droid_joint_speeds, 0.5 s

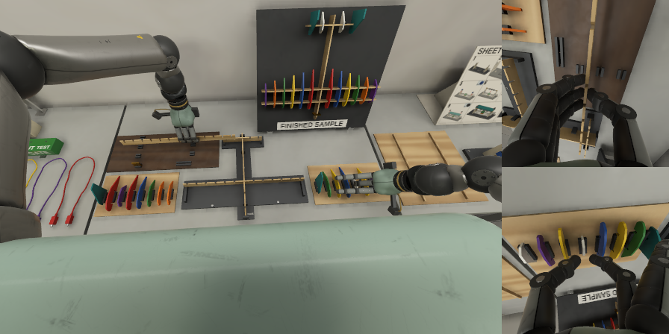R joints 91 104 -125 129 -40 -18 11, 341 -414 55, 34 14 -93, -5 99 14, 12, tips 0 -16 145, 23 101 130, 0 14 146, -23 102 130. L joints 94 25 -117 77 -71 16 -38, 557 198 79, -16 0 -99, 99 0 -16, 0, tips 0 9 144, 23 -7 146, 0 -7 146, -23 -7 146. Torso joints 743. Base. Camera 116 -5 683, 45 -3 -89, -6 -100 0

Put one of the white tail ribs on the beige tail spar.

[0.00, 0.00, 0.00, 0.00, 0.00, 0.00, 0.00, 0.90, 0.000, 0.000, 0.000, 0.000, 0.000, 0.000, 0.000, 0.000, 0.000, 0.000, 0.000, 0.000, 0.04, -0.11, 0.07, 0.62, 0.08, -0.17, 0.71, 1.00, 0.000, 0.000, 0.000, 0.000, 0.000, 0.000, 0.000, 0.000, 0.000, 0.000, 0.000, 0.000, 0.001, 0.000, 0.000, 0.000]
